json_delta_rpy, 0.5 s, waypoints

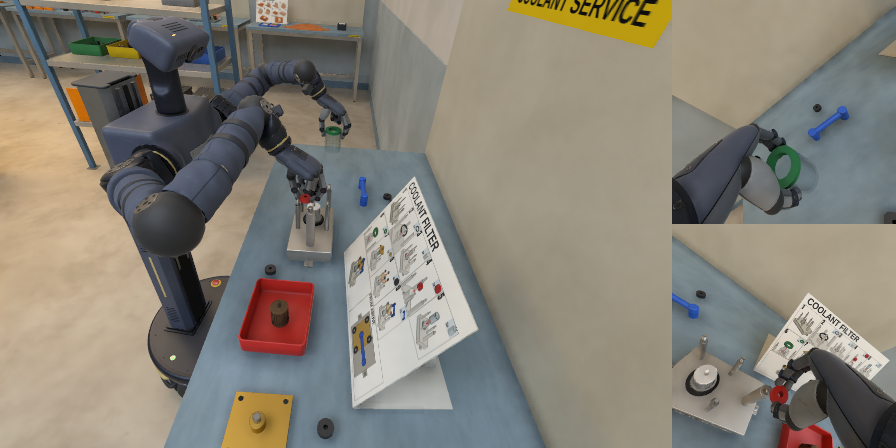R 430 -118 1056, 0 0 -100, 100 3 0, 20, tips 14 27 124, 24 61 126, 7 63 125, -10 43 56, -22 41 51. L 431 322 1034, 0 0 -100, -99 -11 0, 51, tips 15 -14 124, 24 -80 126, 6 -79 125, -10 -42 56, -22 -42 51. Base. Camera 571 -768 1497, -7 78 -62, 99 14 6

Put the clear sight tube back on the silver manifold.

{"right": {"position": {"x": 0.9, "y": 102.0, "z": -41.3}, "rotation": {"roll": 0.2, "pitch": -0.1, "yaw": 0.0}, "grip": 0.06, "thumb": {"thumb_x": 3.3, "thumb_y": 17.3, "thumb_z": -5.0}, "index": {"index_x": -2.0, "index_y": -13.3, "index_z": -4.5}, "middle": {"middle_x": -1.0, "middle_y": -5.0, "middle_z": -1.0}, "ring": {"ring_x": -0.1, "ring_y": -0.4, "ring_z": 0.0}, "little": {"little_x": 0.5, "little_y": -0.2, "little_z": 0.2}}, "left": {"position": {"x": -2.7, "y": 12.9, "z": 8.9}, "rotation": {"roll": 0.3, "pitch": 0.2, "yaw": 0.1}, "grip": 0.38, "thumb": {"thumb_x": 1.0, "thumb_y": -17.5, "thumb_z": -2.7}, "index": {"index_x": -1.0, "index_y": 10.0, "index_z": -1.0}, "middle": {"middle_x": 0.0, "middle_y": 8.9, "middle_z": -1.8}, "ring": {"ring_x": -0.2, "ring_y": -0.2, "ring_z": -0.2}, "little": {"little_x": 0.4, "little_y": 0.0, "little_z": -0.1}}, "base": {"forward": 0.1, "left": 0.0, "turn_left": 0.0}}
